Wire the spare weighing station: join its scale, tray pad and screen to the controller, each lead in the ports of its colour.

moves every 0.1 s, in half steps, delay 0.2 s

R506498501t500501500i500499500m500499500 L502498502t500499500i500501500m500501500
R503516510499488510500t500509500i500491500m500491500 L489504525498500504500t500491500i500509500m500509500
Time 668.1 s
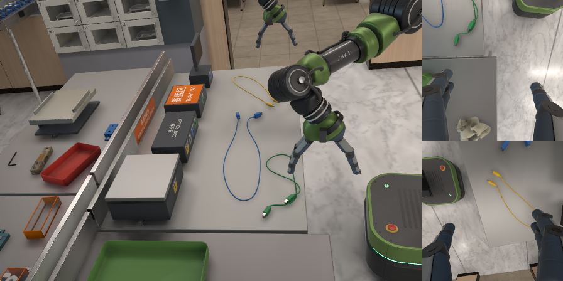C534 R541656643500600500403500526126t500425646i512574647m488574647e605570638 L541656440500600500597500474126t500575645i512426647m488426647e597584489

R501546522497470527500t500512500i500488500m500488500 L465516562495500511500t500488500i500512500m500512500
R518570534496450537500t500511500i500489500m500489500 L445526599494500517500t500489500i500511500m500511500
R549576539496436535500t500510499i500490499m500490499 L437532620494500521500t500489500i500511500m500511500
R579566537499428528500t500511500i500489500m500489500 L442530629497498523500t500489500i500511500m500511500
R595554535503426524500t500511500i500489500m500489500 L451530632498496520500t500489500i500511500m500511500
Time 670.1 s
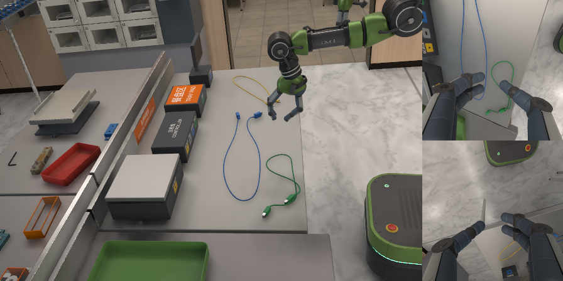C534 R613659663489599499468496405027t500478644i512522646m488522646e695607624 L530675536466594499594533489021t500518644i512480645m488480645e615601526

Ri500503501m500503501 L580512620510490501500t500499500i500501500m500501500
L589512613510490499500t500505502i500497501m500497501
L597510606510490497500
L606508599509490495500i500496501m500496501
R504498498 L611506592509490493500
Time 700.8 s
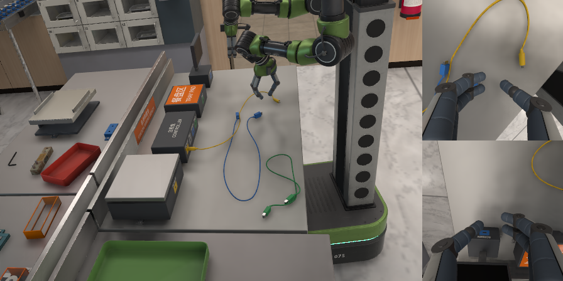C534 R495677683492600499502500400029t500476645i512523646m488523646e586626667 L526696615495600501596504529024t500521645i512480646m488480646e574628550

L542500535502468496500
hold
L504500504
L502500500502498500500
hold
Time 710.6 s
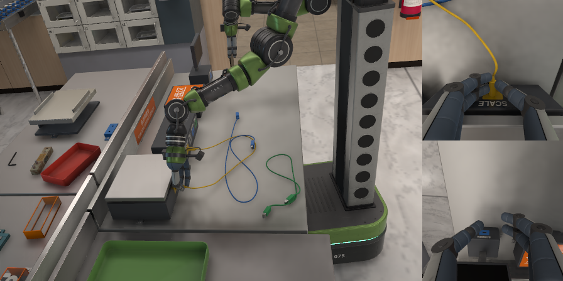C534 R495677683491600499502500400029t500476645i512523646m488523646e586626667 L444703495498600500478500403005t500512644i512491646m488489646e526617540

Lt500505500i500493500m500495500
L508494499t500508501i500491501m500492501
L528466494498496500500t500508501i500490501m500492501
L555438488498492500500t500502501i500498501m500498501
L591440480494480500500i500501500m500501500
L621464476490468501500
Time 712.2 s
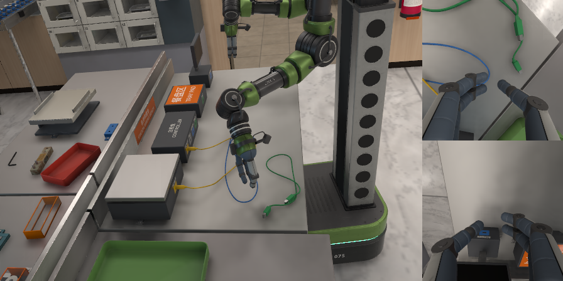C534 R495677683491600499502500400029t500476645i512523646m488523646e586626667 L500696481505599484536483408016t500517646i512484647m488484647e562628552

L597502478492468493500
L553500489496482496500
hold
hold
hold
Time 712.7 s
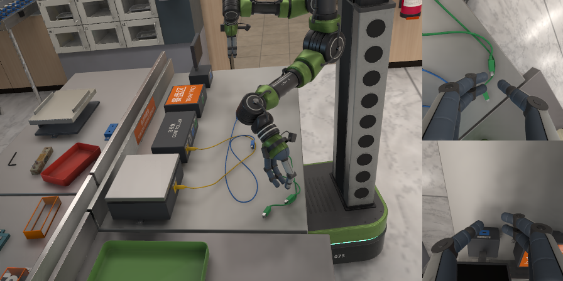C534 R495677683491600499502500400029t500476645i512523646m488523646e586626667 L521697476513597480556476420016t500517646i512484647m488484647e568629556

hold
L510518503510502507500t500502500i500498500m500499500
L520536505521504515500
L531550508531506520500
L533554508531506522500m500499500
L524554506523504517500
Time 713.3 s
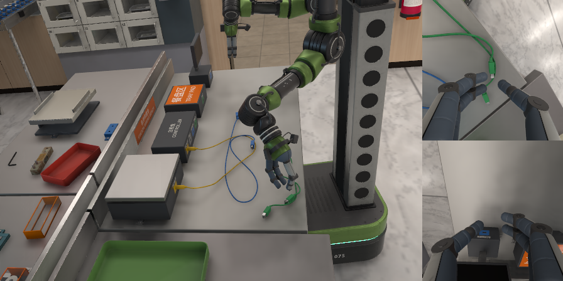C534 R495677683491600499502500400029t500476645i512523646m488523646e586626667 L523699477511598485556482419018t500518646i512483647m488483647e568629557

L512550505
L497534510
L485518517
L481506521
L481498523i500501500
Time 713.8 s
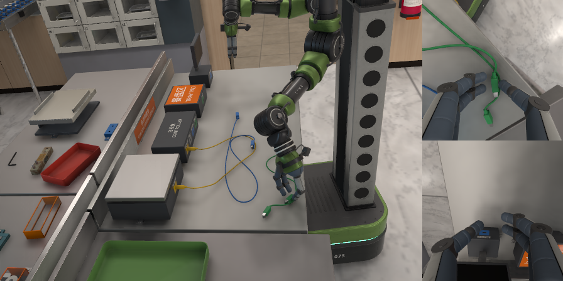C534 R495677683491600499502500400029t500476645i512523646m488523646e586626667 L526710478500600500555500416020t500519646i512482647m488482647e568629557

L489482517t500496499i500503499m500503499
L493468508t500498500i500502500m500502500
L492466503490500493500t500497499i500503499m500502499
L484470501479500485500t500501500i500499500m500499500
L478476501469500480500t500501500i500500501m500500501
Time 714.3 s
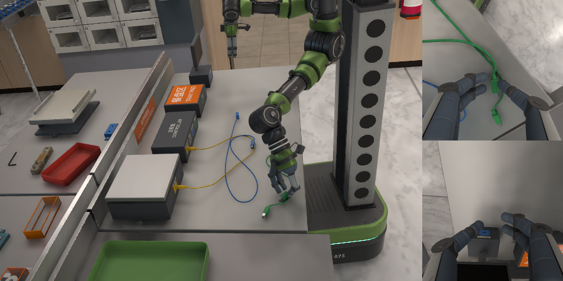C534 R495677683491600499502500400029t500476645i512523646m488523646e586626667 L523708482500600499555499416016t500517645i512484646m488484646e569629558

L476480500467500478500t500501501i500500501m500500501
L482486499475500484500
hold
L498496500
hold
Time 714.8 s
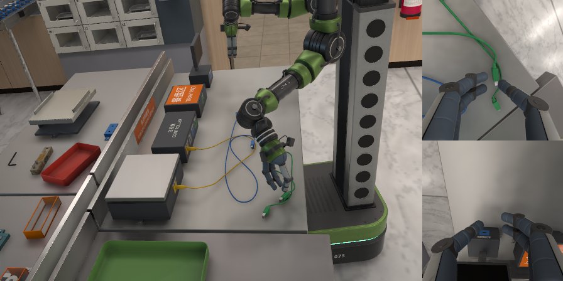C534 R495677683491600499502500400029t500476645i512523646m488523646e586626667 L519704482513597481553477418016t500517646i512484647m488484647e568629557

hold
hold
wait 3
L485502485500488502500
L468504470500476502500
L451506455500466502500
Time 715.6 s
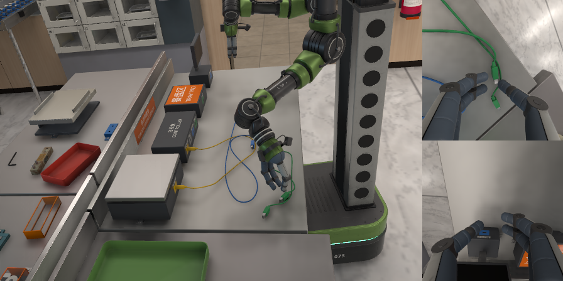C534 R495677683491600499502500400029t500476645i512523646m488523646e586626667 L519703481514597479553475419016t500517646i512484647m488484647e568629556

L445508451500462500500
L445508449500462500500
L447508453500464500500
L464512468500474500500
L481518483
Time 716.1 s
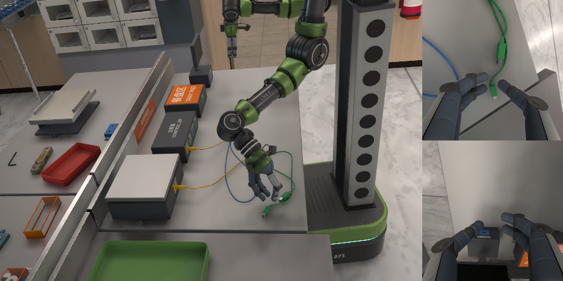C534 R495677683492600499502500400029t500476645i512523646m488523646e586626667 L509705472518597483571476434016t500517646i512484647m488484647e553627545

L496522496
L502518500
L506510500
L506504498
L508502497
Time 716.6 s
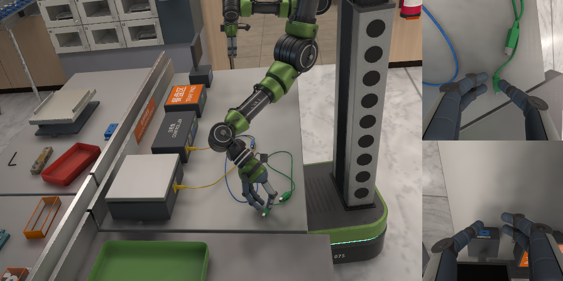C534 R495677683491600499502500400029t500476645i512523646m488523646e586626667 L505709469519597485577475441016t500517646i512484647m488484647e543623537

L510502497
L512502495
L512502495
L512502495t500499500
L510502497t500499500
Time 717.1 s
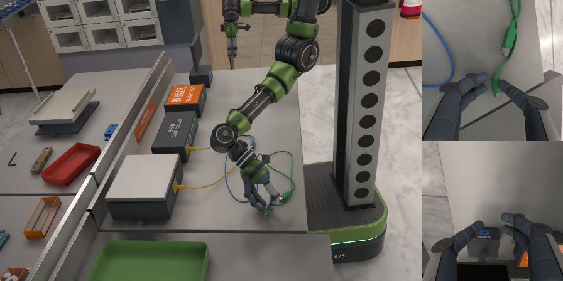C534 R495677683491600499502500400029t500476645i512523646m488523646e586626667 L507709468519597485576475441016t500517646i512484647m488484647e543623537

L508502497t500499499
hold
hold
Lt500499500i500502500m500501500
Li500501500
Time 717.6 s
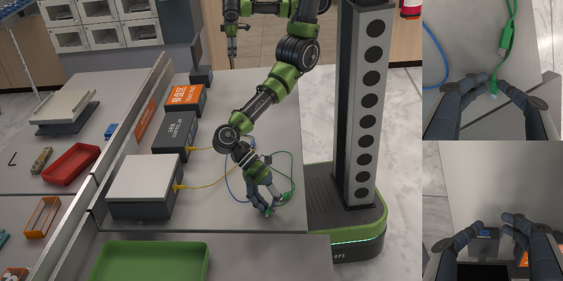C534 R495677683491600499502500400029t500476645i512523646m488523646e586626667 L508710468519597485576475440015t500516645i512484647m488484647e544624537

hold
hold
L504500500502500502500
L506502498509500509500
L510504497515500519500t500500501
L512504495520500527500
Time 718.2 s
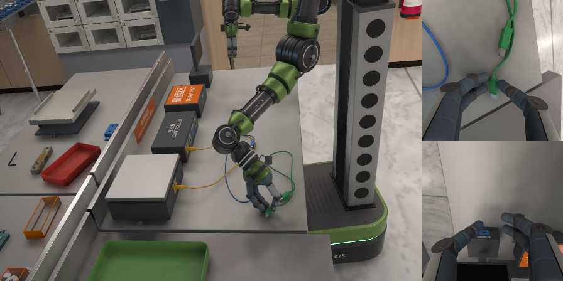C534 R495677683491600499502500400029t500476645i512523646m488523646e586626667 L508710468519597485576476440014t500516645i512485647m488485647e544624537

L512504495520500529500
L512506493522500529500t500499500
L512506495520500527500t500498500i500505500m500505500
L508504496515500521500i500506500
Lm500501500
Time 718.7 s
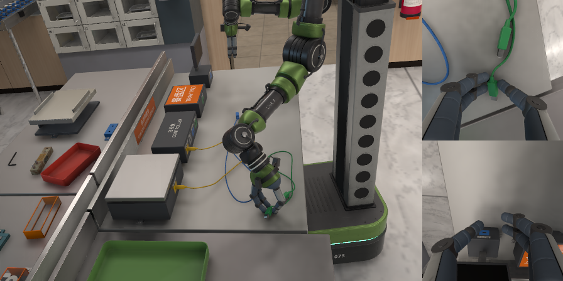C534 R495677683491600499502500400029t500476645i512523646m488523646e586626667 L510711467503600497579496439014t500516646i512486647m488485647e550625537

Lt500496498i500503498m500503498
L502502502t500489496i500508496m500509496
L502490502t500484494i500511495m500513495
L502470502t500484493i500512495m500513495
L502434502
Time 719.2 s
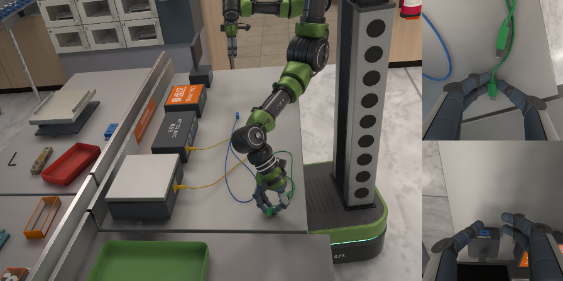C534 R495677683491600499502500400029t500476645i512523646m488523646e586626667 L510711466494600504579507439010t500514645i512489647m488486647e552625537

L502406502
L502420502
L502452502
hold
hold
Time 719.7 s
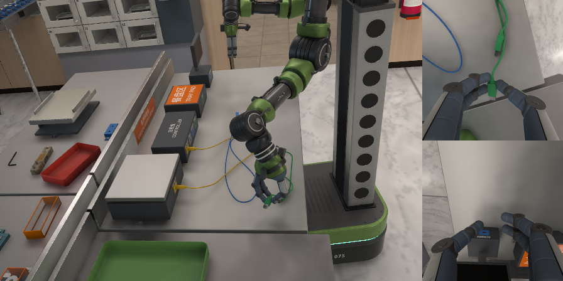C534 R495677683491600500502500400029t500476645i512523646m488523646e586626667 L510699467494600504579507439008t500513645i512489646m488487647e554626540

hold
hold
L501496508500502500500
L497486544500510502500
L489476587500518502500
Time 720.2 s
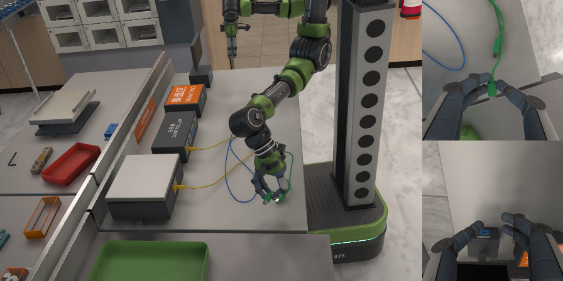C534 R495677683492600500502500400029t500476645i512523646m488523646e586626667 L510697467494600504579507439008t500513645i512489646m488487647e554626540

L486474621500524504500
L485478635500528504500
L485486639500528506500
L483492639500528506500
L483496637500528506500
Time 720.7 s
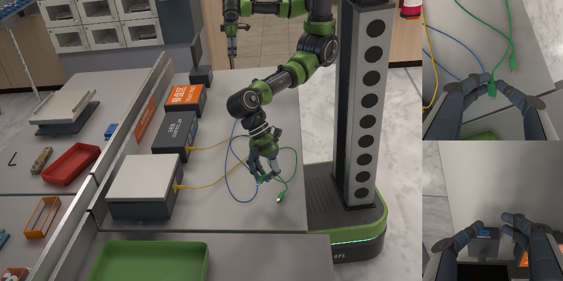C534 R495677683491600500502500400029t500476645i512523646m488523646e586626667 L508693486493600505569508428008t500513645i512489646m488487647e562628551

L483500637502528506500
L485502637502530506500
L483502639502528506500
L483502639502528506500
L483502639504528506500
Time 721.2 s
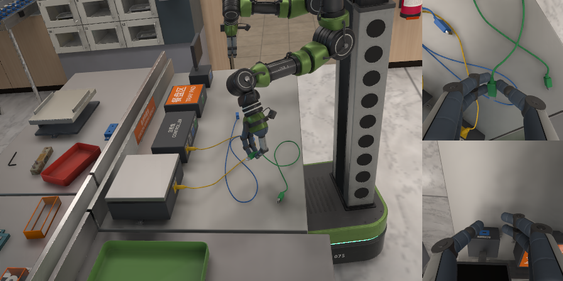C534 R495677683492600500502500400029t500476645i512523646m488523646e586626667 L504693514491599506553510416008t500513645i512489646m488487647e577628560

L483504639504528506500
L481502638504530506500
L481504638504530504500
L481502639504530504500
L481504639504528504500
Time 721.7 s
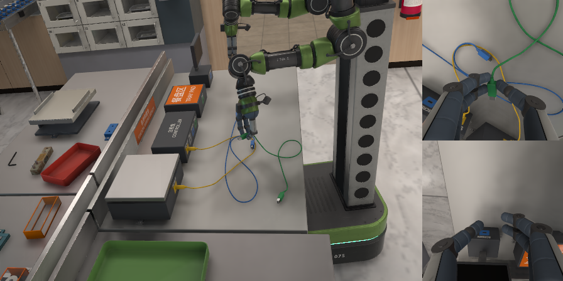C534 R495677683491600499502500400029t500476645i512523646m488523646e586626667 L500693543489599509534513407008t500513645i512489646m488487647e586627557

L481502639504528504500
L481504639506528504500
L481502639506528504500
L481502639506528504500
L481502639506528504500
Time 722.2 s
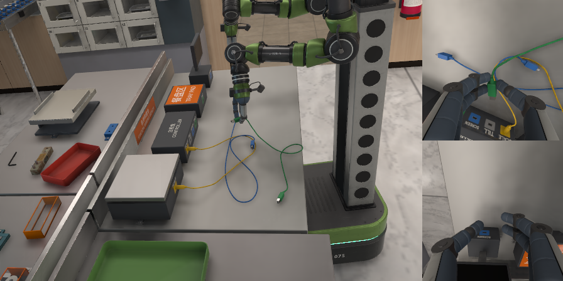C534 R495677683491600499502500400029t500476645i512523646m488523646e586626667 L496694572489598513514515402008t500513645i512489646m488487647e581628551

L481502639506528504500
L481502639506528504500
L477504640504528504500
L473508636504530504500
L460518631506530504500
